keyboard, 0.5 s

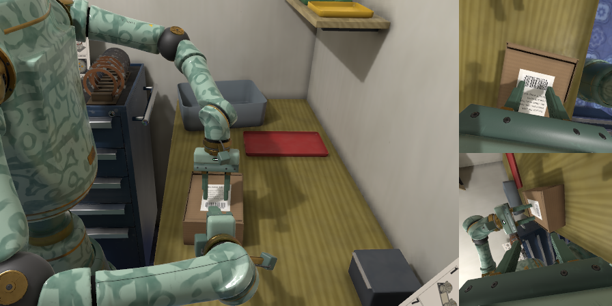R -18 534 582, -16 38 91, -1 92 -38, 60. L -18 599 774, -1 98 -21, -100 0 2, 42. Base. Camera 1507, 2 52 85, 100 -3 0

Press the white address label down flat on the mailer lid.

L> d1 r54 w84 z23
